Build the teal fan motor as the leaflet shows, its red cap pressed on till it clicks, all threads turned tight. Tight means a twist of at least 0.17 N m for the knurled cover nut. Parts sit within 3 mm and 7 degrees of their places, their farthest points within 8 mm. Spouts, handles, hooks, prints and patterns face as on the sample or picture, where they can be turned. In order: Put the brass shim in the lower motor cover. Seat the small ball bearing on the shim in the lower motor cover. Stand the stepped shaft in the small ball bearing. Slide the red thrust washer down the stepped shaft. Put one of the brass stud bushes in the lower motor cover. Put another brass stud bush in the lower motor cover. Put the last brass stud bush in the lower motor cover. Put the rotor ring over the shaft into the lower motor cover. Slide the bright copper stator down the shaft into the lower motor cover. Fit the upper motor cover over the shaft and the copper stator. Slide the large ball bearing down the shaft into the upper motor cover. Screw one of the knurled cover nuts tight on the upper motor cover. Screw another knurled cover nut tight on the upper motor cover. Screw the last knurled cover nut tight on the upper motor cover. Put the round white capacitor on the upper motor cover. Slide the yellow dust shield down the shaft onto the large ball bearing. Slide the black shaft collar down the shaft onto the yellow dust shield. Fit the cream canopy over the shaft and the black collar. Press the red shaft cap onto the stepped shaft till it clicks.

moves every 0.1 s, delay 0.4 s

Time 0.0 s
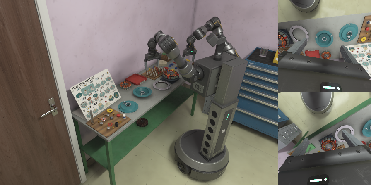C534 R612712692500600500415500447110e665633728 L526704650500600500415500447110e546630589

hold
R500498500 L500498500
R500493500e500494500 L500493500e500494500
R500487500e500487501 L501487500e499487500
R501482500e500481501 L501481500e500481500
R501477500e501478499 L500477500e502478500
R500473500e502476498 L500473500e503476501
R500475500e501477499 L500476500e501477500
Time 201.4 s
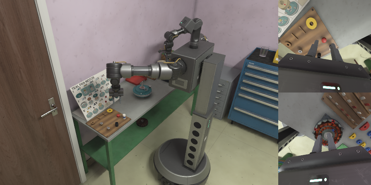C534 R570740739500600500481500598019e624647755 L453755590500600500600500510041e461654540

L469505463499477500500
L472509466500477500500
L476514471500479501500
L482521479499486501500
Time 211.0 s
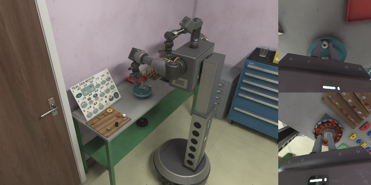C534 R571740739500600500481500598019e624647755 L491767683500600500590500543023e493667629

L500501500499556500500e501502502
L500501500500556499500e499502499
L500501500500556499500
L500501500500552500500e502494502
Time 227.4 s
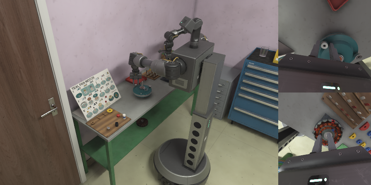C534 R570740739500600500481500598019e624647755 L491768683500600500600500509031e492675627

L500500500500446500500
L499500500500446500500e500501499
L500500499500445500500e500498501
L500499500500445500500e500498500
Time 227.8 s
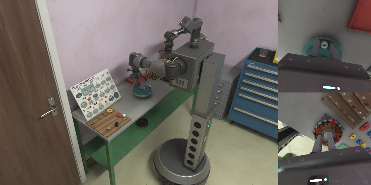C534 R570740739500600500481500598019e624647755 L491768683500600500562500579031e492676627

L501500500500446500500e500501499
L500500500500446500500e500500500
L500500500500446500500e500498499
L500500500500445500500e500499499
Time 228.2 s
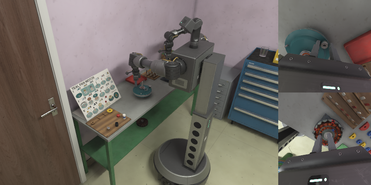C534 R570740739500600500481500598019e624647755 L491768683500600500476500597031e492676627

L500500499500445500500e500501501
L500499499500445500500e499500499
L500500500500445500500e500499499
L500500500500445500486
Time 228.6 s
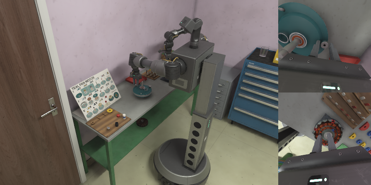C534 R570740739500600500481500598019e624648755 L491768683500600500413500550031e492676627

L500500500500446500500e500501499
L500500499500449500500
L501499500500468500500
L501499500500491500500
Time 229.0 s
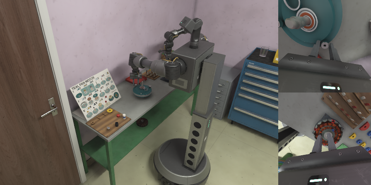C534 R570740739500600500481500598019e624648755 L491768683500600500402500481031e491676627

L501499500500521500491
L501499500500543500500e501488504
L501499500500553500500
L500499500500555500500
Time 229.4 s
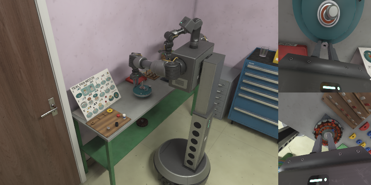C534 R570740739500600500481500598019e624647755 L491768683500600500429500430023e491678627

L500499500500556500500
L500499500500555500500
L500499500500555500500
L500499500500555500500
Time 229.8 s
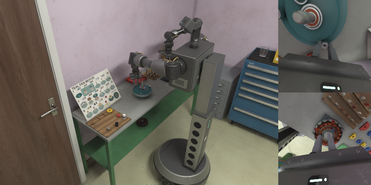C534 R570740739500600500481500598019e624647755 L491768683500600500400500495023e492673628

L500499500500555500500e501495502
L500499500500555500500e500499501
L500499500500555500500e500499501
L500499500500555500500e500500501
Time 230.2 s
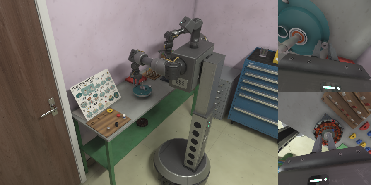C534 R570740739500600500481500598019e624647755 L491768683500600500421500562023e492669629

L500499500500555500500e500500500
L500499500500555500500e500499502
L500499500500555500500e500500501
L500499500500555500500e500500501
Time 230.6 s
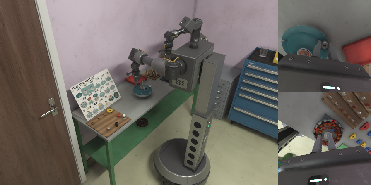C534 R570740739500600500481500598019e624647755 L491768683500600500491500600023e493668629

L500499501500555500500e501500501
L500499501500555500500e501500501
L500499501500555500500e501499500
L500499501500555500500e500501501
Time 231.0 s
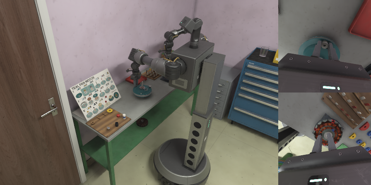C534 R570740739500600500481500598019e624647755 L491768683500600500567500575023e493668629

L500499501500555500500e501499500
L500499501500556500500e501499500
L500499501500555500500e501498500
L500498501500554499500e500499499
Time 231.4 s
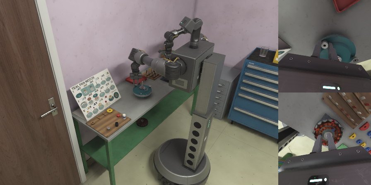C534 R570740739500600500481500598019e624647755 L491768683500600500600500503023e493668629

L501498501500555499500e500498500
L501498501500555500500
L501498501500556500500
L501498501500551500500
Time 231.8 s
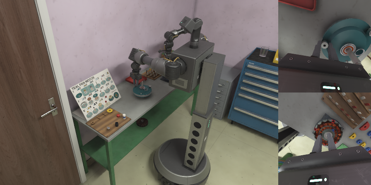C534 R570740739500600500481500598019e624647755 L491768683500600500563500422023e493668630

L501498500500533500500
hold
L501498500500502500500
hold
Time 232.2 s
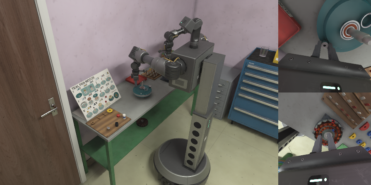C534 R570740739500600500481500598019e624647755 L491768683500600500497500400023e494665630

L501498500500500500510
L501498500500500500508
hold
hold
L499501499500496500500
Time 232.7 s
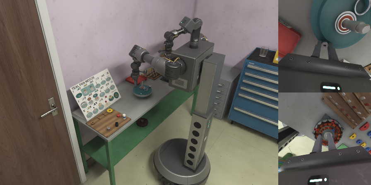C534 R570740739500600500481500598019e624647755 L491768683500600500477500403023e495663631

L499501500500477500500
L500500500500457500500
L500500500500448500500
L500500499500447500500
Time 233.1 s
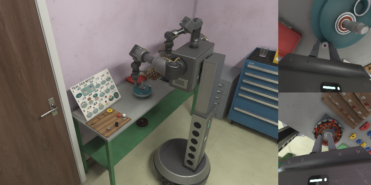C534 R571740739500600500481500598019e624647755 L491768683499600500477500403031e495662631

L500500499500446500500
L500500499500446500500
L500500500500446500500
L500500500500446501500
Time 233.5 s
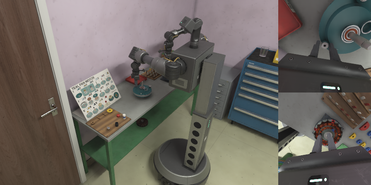C534 R570740739500600500481500598019e624647755 L491768683500600500529500404031e494666630

L500500500500446501500
L500500500500446500500
L500500500500446500500e500505497
L500500499500446500500e499499499
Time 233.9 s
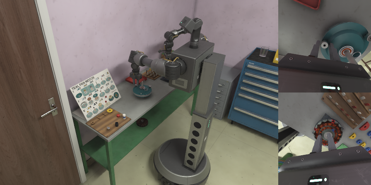C534 R570740739500600500481500598019e624647755 L491768683500600500589500455031e492672628

L500500500500446501500e501497501
L500500500500446500500e500499500
L501500500500446500500e500500499
L500500499500446500500e499501498
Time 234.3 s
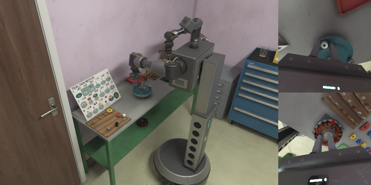C534 R570740739500600500481500598019e624647755 L491768683500600500594500533031e492676627

L500499500500446500500e500500500
L500500500500446500500e500501499
L500500500500446501500e501501500
L500500500500445500500e500499500
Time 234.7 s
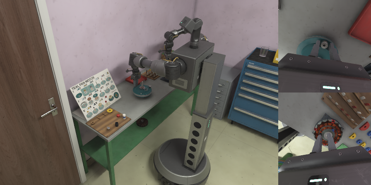C534 R570740739500600500481500598019e624648755 L491768683500600500542500591031e492676627

L500500500500446500500e501498502
L500500499500446500500e499500499
L500499499500446500500e499500499
L500500499500446500486e500500501
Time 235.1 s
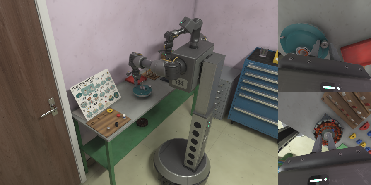C534 R570740739500600500481500598019e624647755 L491768683500600500464500593031e492676627

L500500500500445500500e501499501
L500500500500450500500
L500499500500468500500
L500499500500491500490e500498501
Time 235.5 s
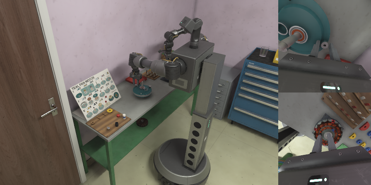C534 R570740739500600500481500598019e624647755 L491768683500600500404500529031e491676627

L500499500500521500490
L500499500500543500490
L500499500500553500500
L500499500500554500500
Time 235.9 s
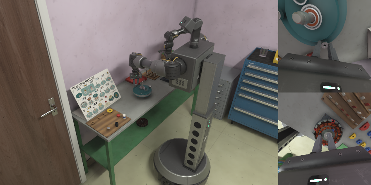C534 R570740739500600500481500598019e624647755 L491768683500600500404500472023e492677627

L500499500500555500500e503483505
L500499500500554500500
L500499500500554500500e502490503
L500499500500554500500e500497500
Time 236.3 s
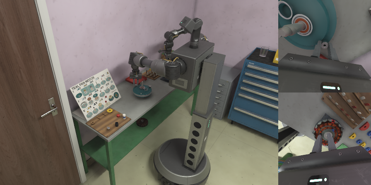C534 R570740739500600500481500598019e624647755 L491768683500600500402500522023e492673628

L500499500500555500500e500500501
L500499500500555500500e500500501
L500499500500555500500e500499502
L500499500500554500500e500498501
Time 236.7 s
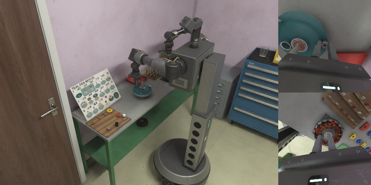C534 R570740739500600500481500598019e624647755 L491768683500600500448500586023e493668629

L500499500500554500500e500499501
L500499500500554500500e500500501
L500499500500554500500e500500501
L500499500500555500500e500500500
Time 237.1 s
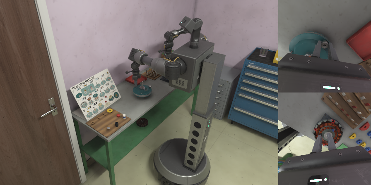C534 R570740739500600500481500598019e624647755 L491768683500600500527500596023e493668629

L500499501500555500500e501499502
L500499501500555500500e501500502
L500499501500555500500e500503501
L500499501500554500500e500502501
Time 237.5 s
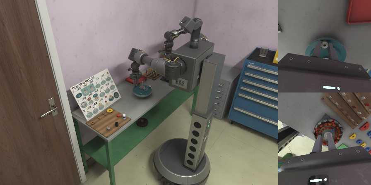C534 R570740739500600500481500598019e624647755 L491768683500600500588500548023e493668629

L500499501500555500500e501498500
L500499500500555500500e500499501
L500499499500556500500e499499500
L499499499500552500500
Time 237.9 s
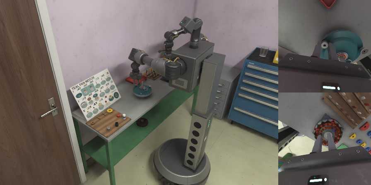C534 R570740739500600500481500598019e624647755 L491768683500600500592500460023e493668629

L499499500500532500500
L500499500500513500500
hold
hold
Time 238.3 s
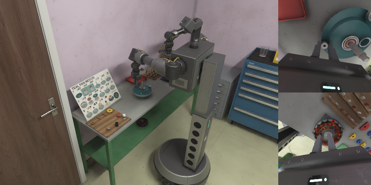C534 R570740739500600500481500598019e624647755 L491768683500600500543500410024e493668630

L500499500500500500512
hold
hold
hold
